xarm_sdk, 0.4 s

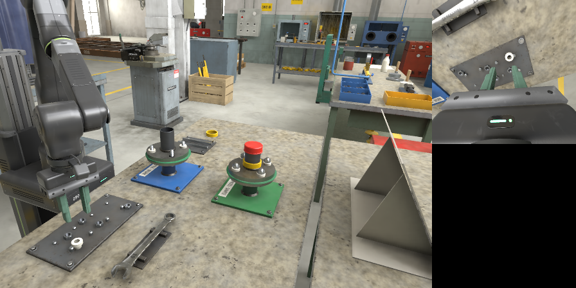R 404 -260 98, 0 1 -100, -31 -95 -1, 35. Base. Camera 910 -653 523, -35 85 -40, 92 39 3
arm.set_servo_cartesian([404.2, -260.4, 98.2, -179.7, 0.2, -17.9])
arm.set_gripper_position(272)
base.move(0.0, 0.0, 0.0)

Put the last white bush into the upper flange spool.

arm.set_servo_cartesian([408.8, -281.5, 57.2, -180.1, 0.0, -17.8])
base.move(-0.1, 0.1, 0.0)
